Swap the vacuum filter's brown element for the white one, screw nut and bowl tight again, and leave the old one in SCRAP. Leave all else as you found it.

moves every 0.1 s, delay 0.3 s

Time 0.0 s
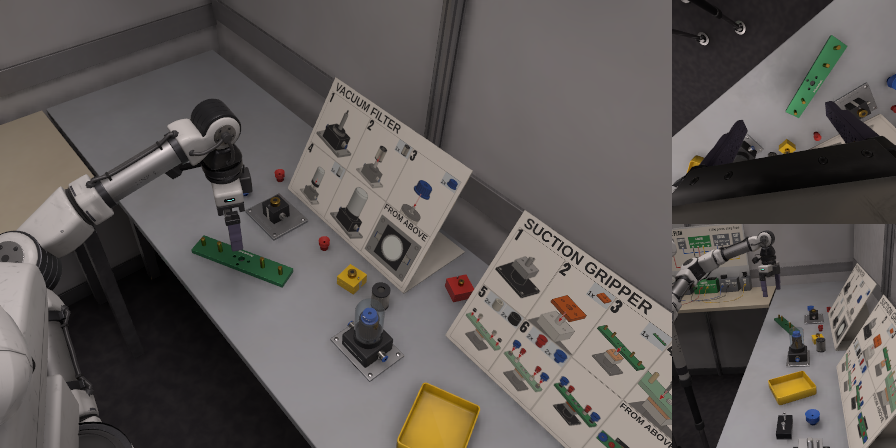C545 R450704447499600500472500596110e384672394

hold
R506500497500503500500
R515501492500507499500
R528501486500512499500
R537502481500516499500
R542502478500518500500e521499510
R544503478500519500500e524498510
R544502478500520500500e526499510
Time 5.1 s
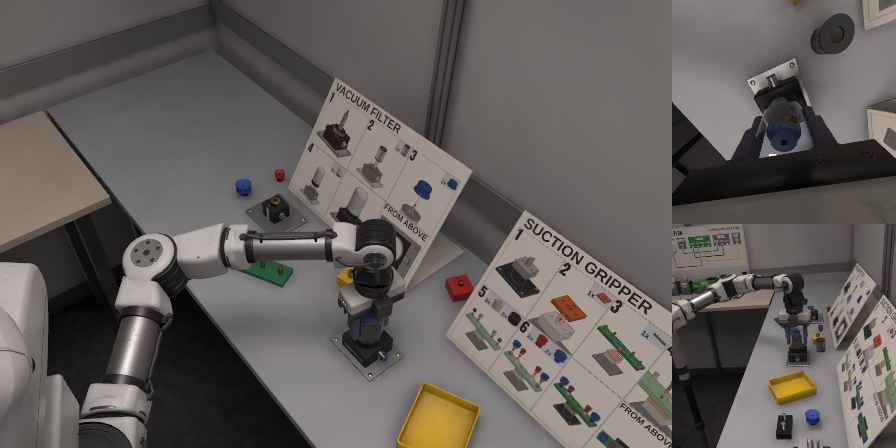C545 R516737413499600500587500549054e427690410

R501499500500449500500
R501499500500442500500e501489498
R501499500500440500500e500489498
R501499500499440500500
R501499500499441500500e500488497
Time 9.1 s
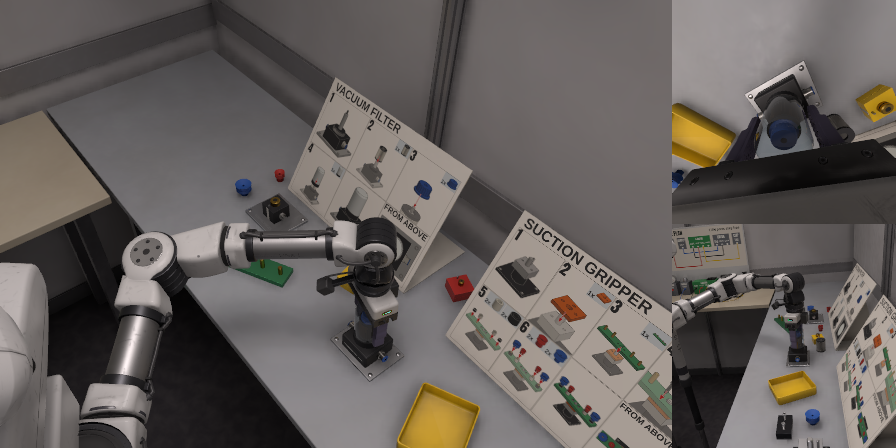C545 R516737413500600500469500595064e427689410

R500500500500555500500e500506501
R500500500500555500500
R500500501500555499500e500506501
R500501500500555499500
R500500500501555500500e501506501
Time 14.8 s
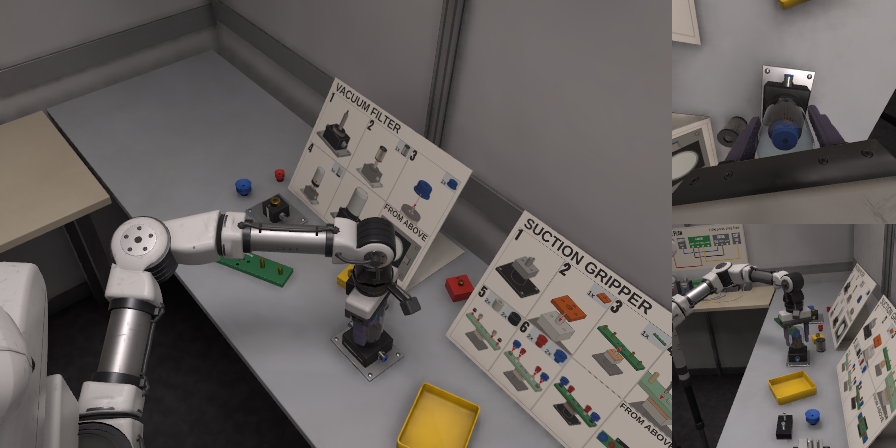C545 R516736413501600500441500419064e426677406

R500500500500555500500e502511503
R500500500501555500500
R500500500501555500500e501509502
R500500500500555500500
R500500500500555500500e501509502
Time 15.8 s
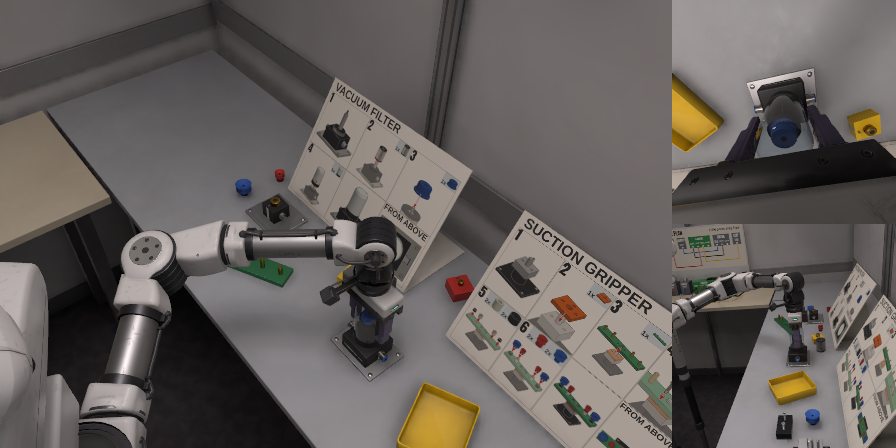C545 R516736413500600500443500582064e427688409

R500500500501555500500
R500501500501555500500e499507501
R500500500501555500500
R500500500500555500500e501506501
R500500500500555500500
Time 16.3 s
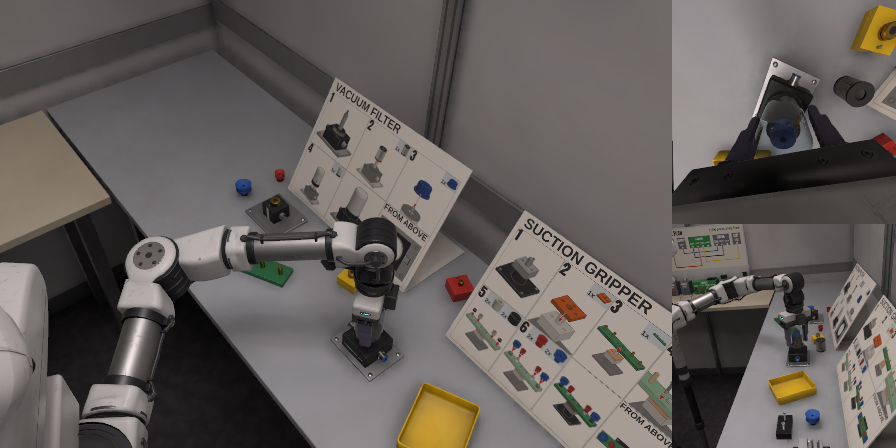C545 R516736413500600500535500594064e428692410

R500500500500555500500e500506501
R500500500500555499500
R500500500500555499500e498502500
R500501500501543500500
R500500500501523500500
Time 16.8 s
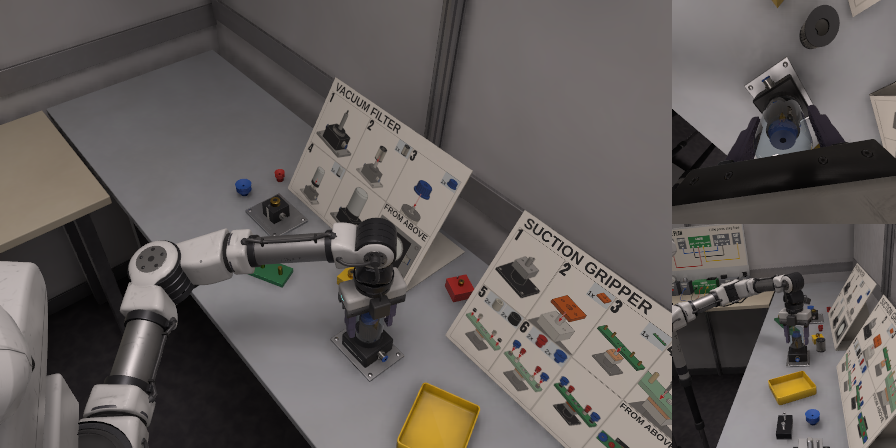C545 R516736413500600500597500526064e428696411

hold
hold
R500500500500499500460
R500500500500500500460
R500500500500500500460
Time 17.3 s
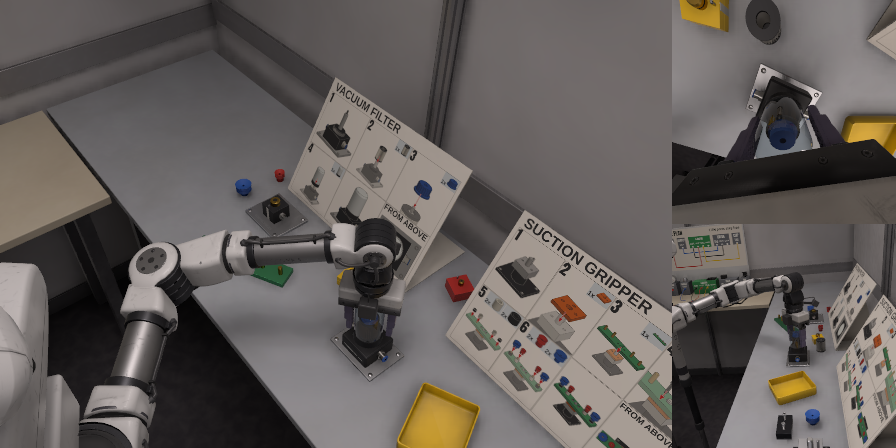C545 R516736413500600501597500477064e428697411

hold
R500500500500500500460
R501500500500500500490
R501500500500488500490
R501500500500468500490
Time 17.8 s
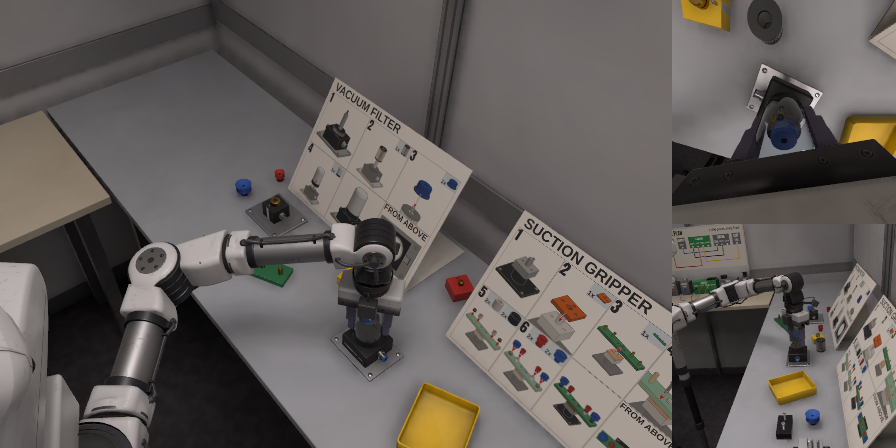C545 R516736413500600501597500477054e428697411

R501500500499452500500e499494499
R501499500499446500500
R501499500499444500500
R501499500499444500500e501496500
R501499500499444500500e498491499
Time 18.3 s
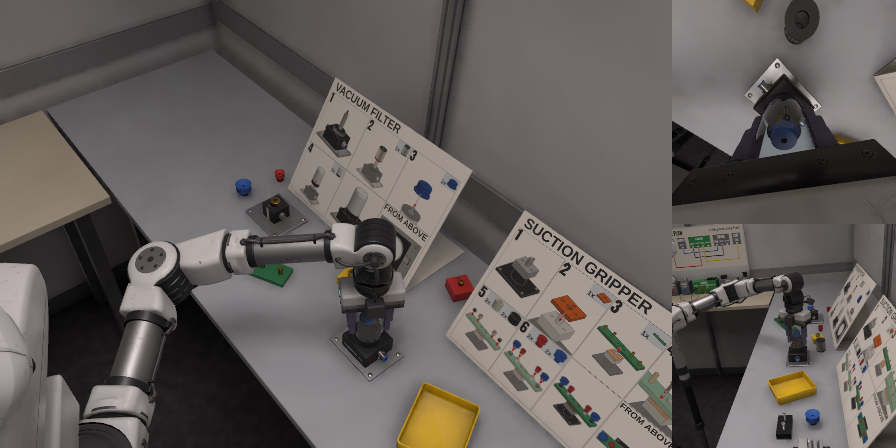C545 R516736413500600501597500523054e428696411

R501499500499445500500
R501499500499445500500
R501499500499445500500e499494499
R501499500499444500500
R501499500499444499500e499492499
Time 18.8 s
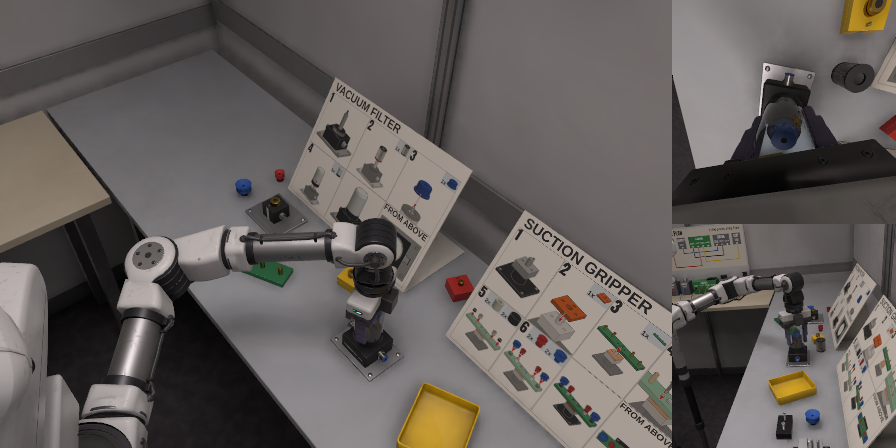C545 R515736413499600501538499593054e427692410

R501499500499444499500e498490498
R501499500499444499500
R502499500499445499500e499492498
R502499500499445499500
R502499500499445499500e498490498
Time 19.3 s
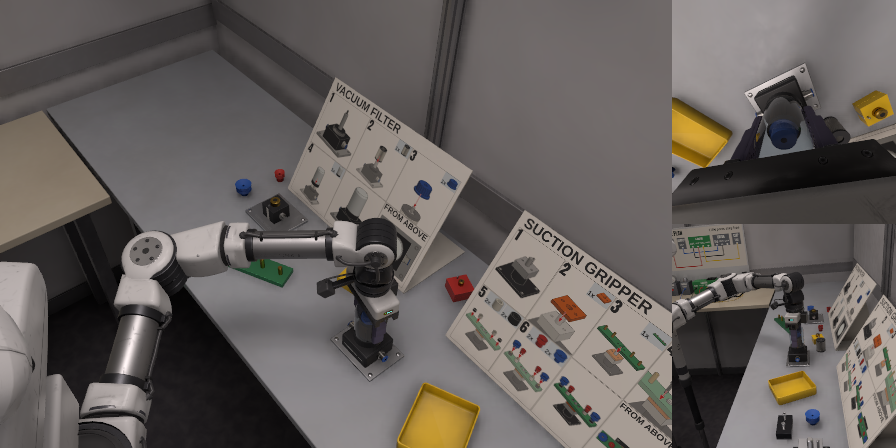C545 R515736413499600501446499584054e427688410

R502499500499445499500
R502499500499445499500e498488497
R502499500499445499500
R502499500499445499500e498487496
R502499500499445499500
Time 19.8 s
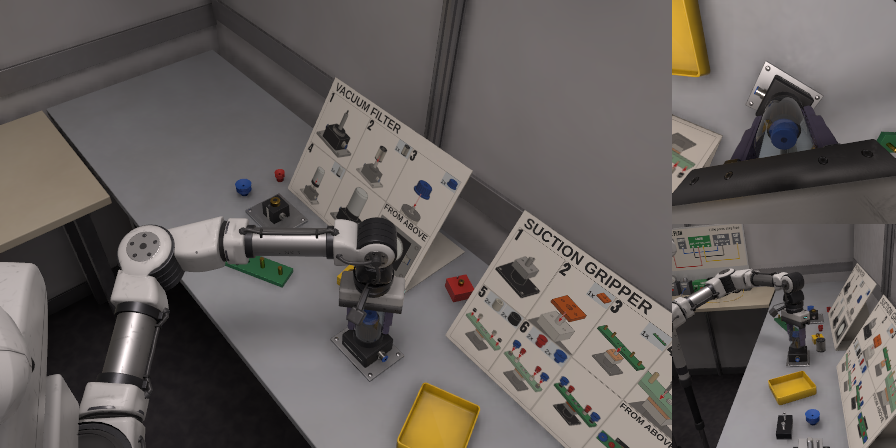C545 R515736413499600500400499504054e427684409

R502499500499445499500
R502499500499445499500e498488496
R501498500500456499500
R501496500500476499500
R501496500
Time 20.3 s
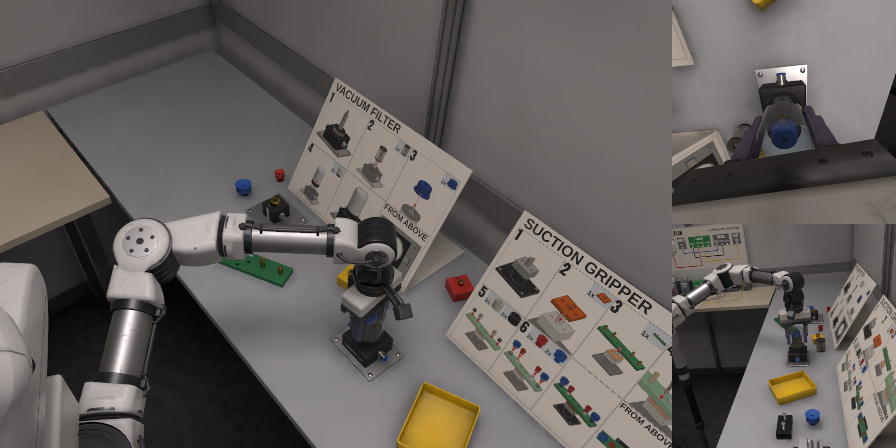C545 R516736413499600500439499421054e426678407

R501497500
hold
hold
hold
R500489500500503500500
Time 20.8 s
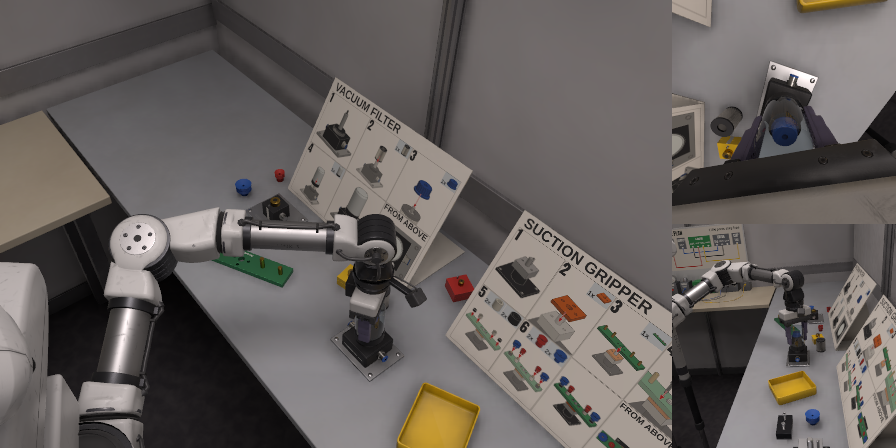C545 R516735413500600499466500406054e426675406

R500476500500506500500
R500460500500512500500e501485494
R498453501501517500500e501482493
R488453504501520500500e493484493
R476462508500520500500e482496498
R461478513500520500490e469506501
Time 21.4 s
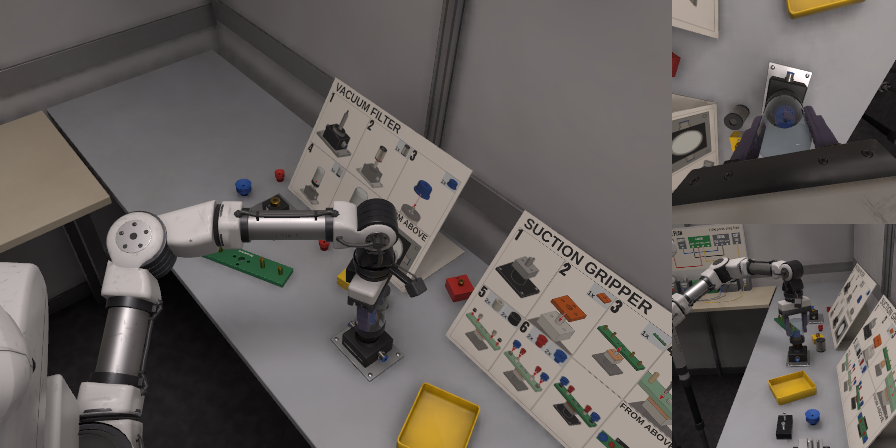C545 R516724413501600499455500411055e426672405

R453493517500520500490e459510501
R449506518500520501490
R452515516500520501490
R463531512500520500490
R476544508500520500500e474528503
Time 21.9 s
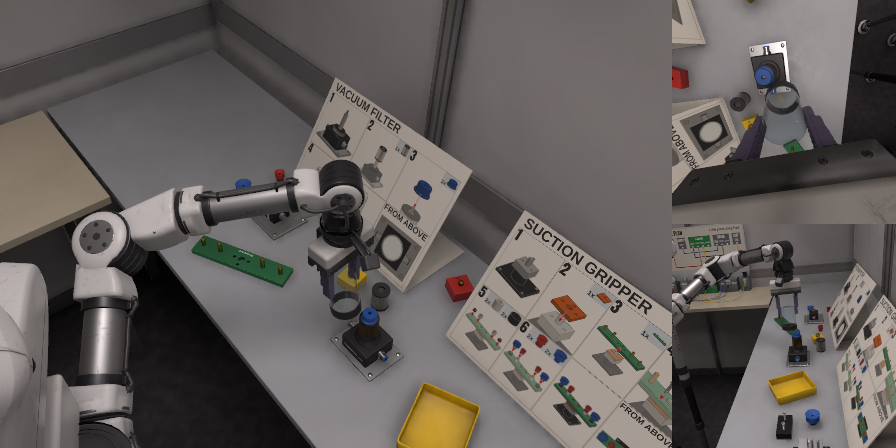C545 R500711419501600500427501432052e415670403

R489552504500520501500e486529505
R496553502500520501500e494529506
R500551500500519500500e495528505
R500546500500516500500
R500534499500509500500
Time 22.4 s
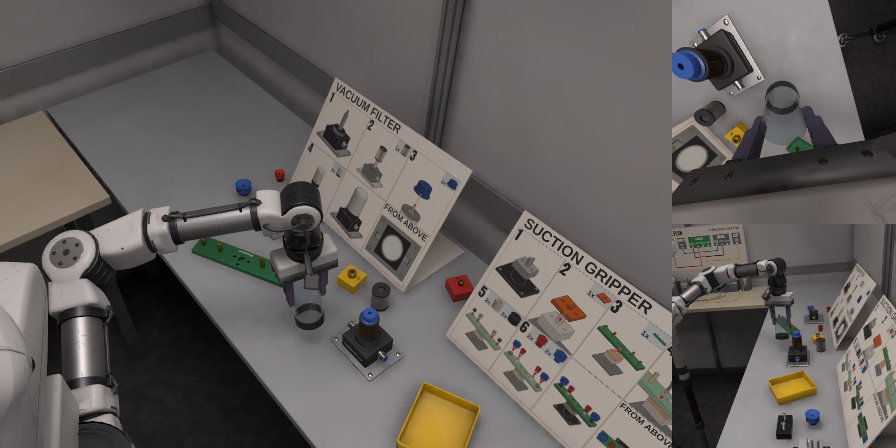C545 R486730423500600499408500462052e399682404

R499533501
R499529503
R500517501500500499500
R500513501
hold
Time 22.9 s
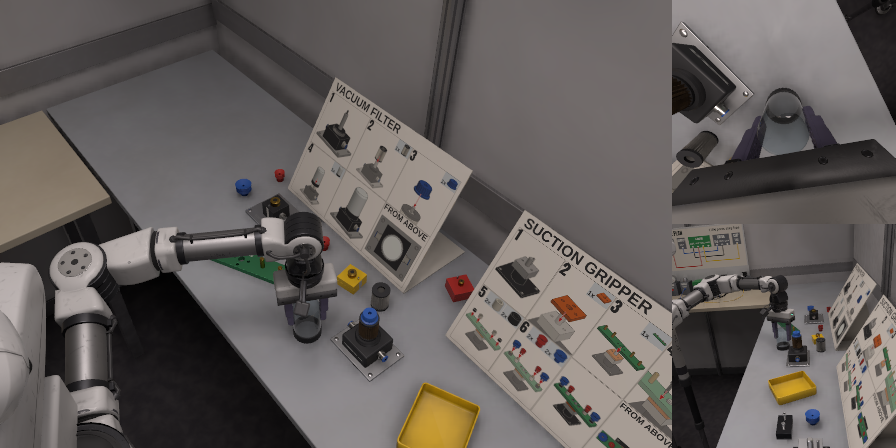C545 R486744423499600499402499479053e399692406

hold
R500513501500500500521
hold
hold
hold
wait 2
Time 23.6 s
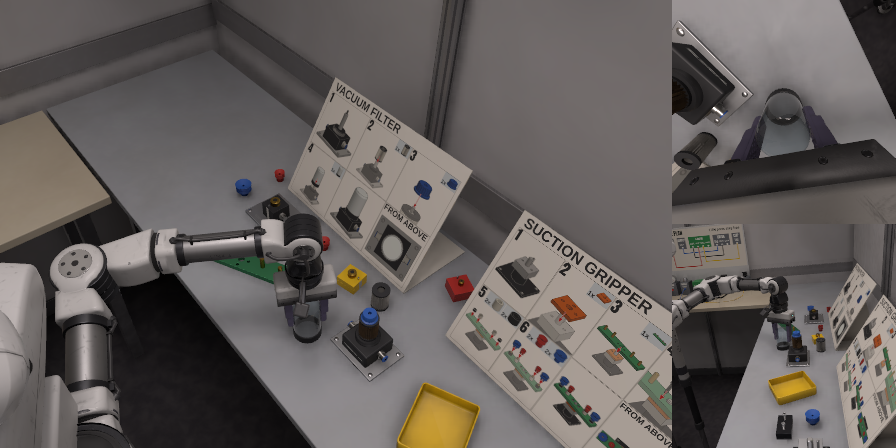C545 R486746423499600499402499479061e398694406

R501495500500501500500
R500485500500504500500
R500474500500508500500
R500466500500513500500e502484498
R500462500500517500470e502481497
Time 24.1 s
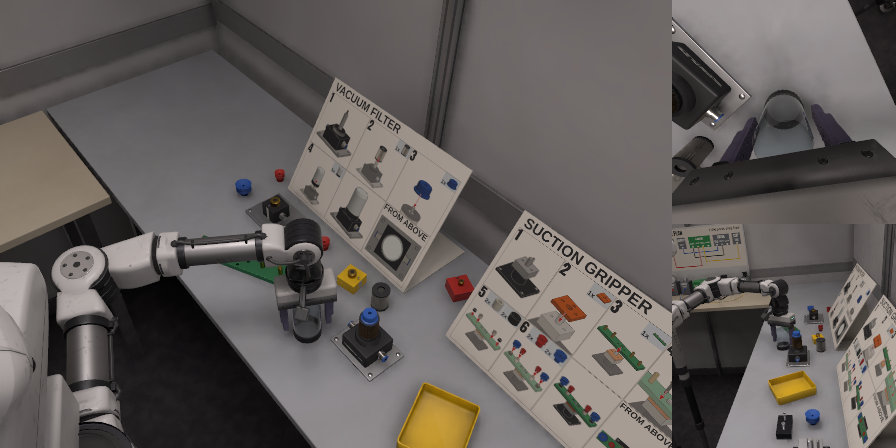C545 R486748423500600499402500480074e398694406

R500459500500518500500
R504460499500518500500
R512463496500518500500
R521471493500519500500
R529482490500518500500e529490504
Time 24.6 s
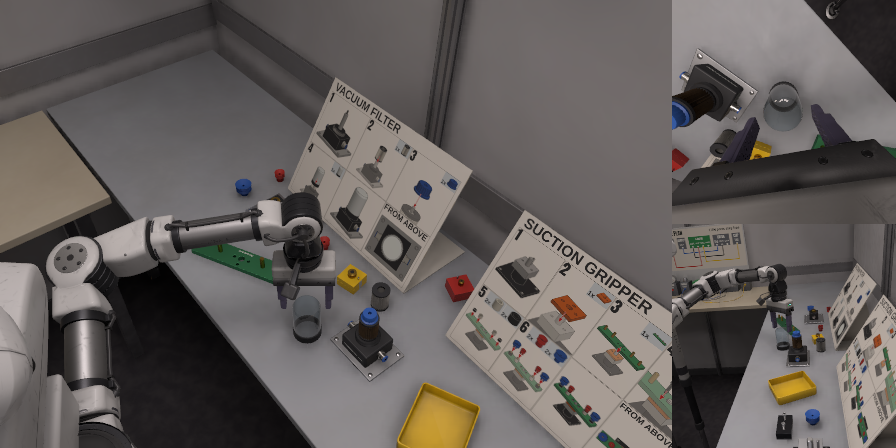C545 R486731423500600499400500502067e399687405

R535491488500518500500e532492504
R538497487500518500500
R538500487500518500500
R538502487501518500500
R534508488501518499500
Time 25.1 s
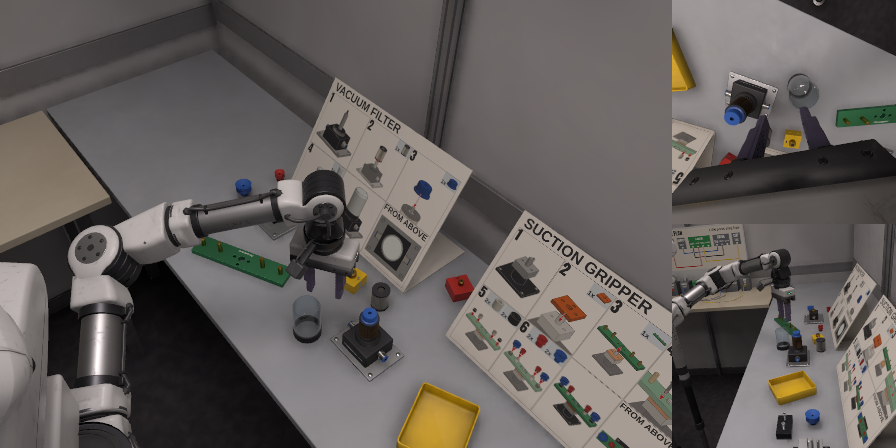C545 R497718420500600499406500534044e411681407

R526518491500517499500
R515524495500514500500e512512503
R507521498500510500500e504509502
R502513499500515500500e501508502
R500506500500526499500e500509502
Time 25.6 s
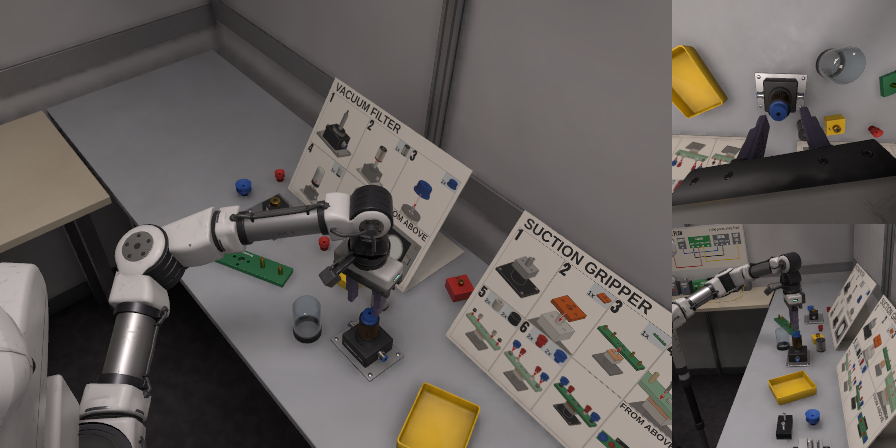C545 R514721414500600500421500561044e427684409

R500502500501536499500e499504501
R499501500501539500500e497492498
R499500500500531500500
R500499500500516500500e500495499
R500500500500505500500
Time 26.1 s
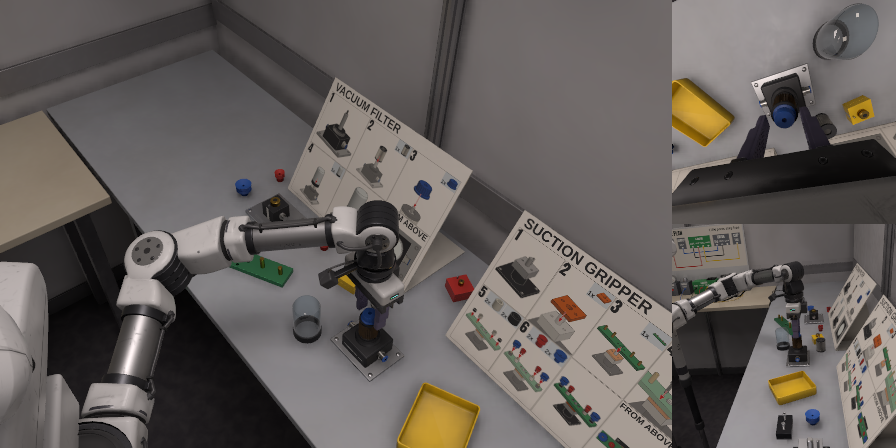C545 R516727413500600500449500586044e428688409

R500500500
R500500500500500500460
R500500500500500500460
R500500500500500500460
hold
